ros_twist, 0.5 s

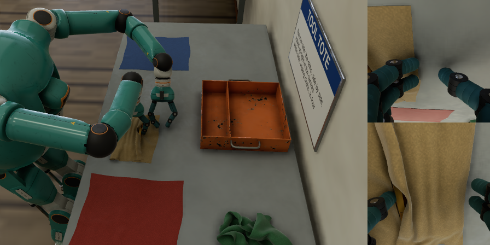R 394 7 25, -12 0 -99, -99 0 12, 88, tips 0 -48 145, 12 57 146, -12 57 147. L 510 48 23, 0 -51 -86, 100 0 0, 22, tips 0 20 145, 12 -19 147, -12 -19 147. Base. Camera 633 -927 1022, -3 70 -71, 100 4 0

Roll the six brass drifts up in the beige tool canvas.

right_twist: {linear: {x: -0.001, y: 0.000, z: -0.010}, angular: {x: 0.00, y: -0.23, z: 0.00}}
right_gripper: {position: 0.094}
right_thumb: {thumb_x: 0.000, thumb_y: -0.013, thumb_z: 0.001}
right_index: {index_x: 0.000, index_y: 0.000, index_z: 0.000}
right_middle: {middle_x: 0.000, middle_y: 0.000, middle_z: 0.000}
left_twist: {linear: {x: 0.000, y: 0.000, z: 0.000}, angular: {x: 0.00, y: 0.00, z: 0.00}}
left_gripper: {position: 0.022}
left_thumb: {thumb_x: 0.000, thumb_y: 0.000, thumb_z: 0.000}
left_index: {index_x: 0.000, index_y: 0.000, index_z: 0.000}
left_middle: {middle_x: 0.000, middle_y: 0.000, middle_z: 0.000}
cmd_vel: {linear: {x: 0.000, y: 0.000}, angular: {z: 0.000}}
